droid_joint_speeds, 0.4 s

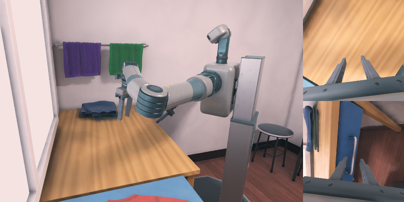R joints 54 56 -89 118 -151 25 -54, 568 -136 701, 49 62 -61, -40 -46 -79, 44. L joints 85 87 -70 132 92 -94 44, 426 456 949, 18 0 -98, 0 -100 0, 52. Torso joints 613. Base. Camera -229 1247 1335, 50 -82 -28, -85 -53 3

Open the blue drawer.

[-0.10, -0.08, 0.11, -0.09, 0.06, 0.02, -0.11, 0.66, 0.00, 0.00, 0.00, 0.00, -0.01, 0.01, 0.00, 0.59, 0.002, 0.000, 0.000, 0.000]
